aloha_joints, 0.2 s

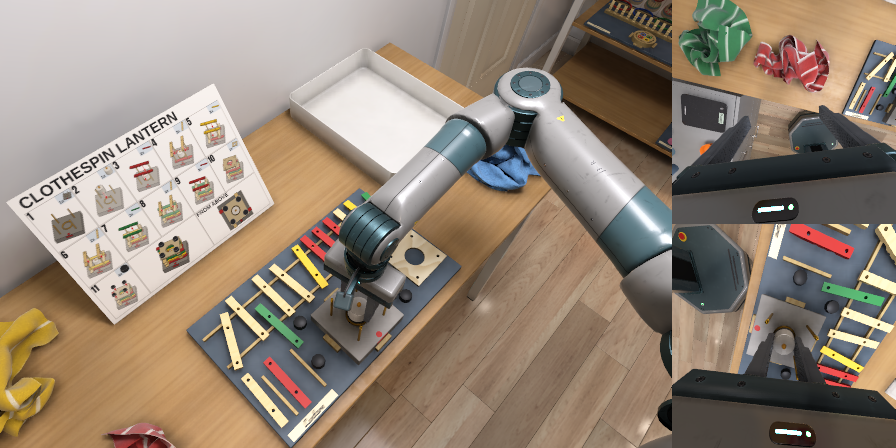R joints 90 52 -98 120 -94 83 -10, 518 -262 74, 0 0 -100, 98 -21 0, 36. L joints 111 35 -97 80 -74 98 -135, 677 244 304, 0 0 -100, 0 -100 0, 128. Torso joints 727. Base. Camera 444 99 898, 18 -52 -83, -93 -37 3
[1.941, 0.612, -1.700, 1.404, -1.289, 1.703, -2.349, 1.00, 1.576, 0.911, -1.715, 2.094, -1.641, 1.452, -0.173, 0.28, 0.727, 0.000, 0.000, 0.000]

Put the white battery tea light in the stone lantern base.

[1.941, 0.612, -1.700, 1.404, -1.289, 1.703, -2.349, 1.00, 1.562, 0.910, -1.719, 2.092, -1.656, 1.442, -0.172, 0.20, 0.727, 0.000, 0.000, 0.000]
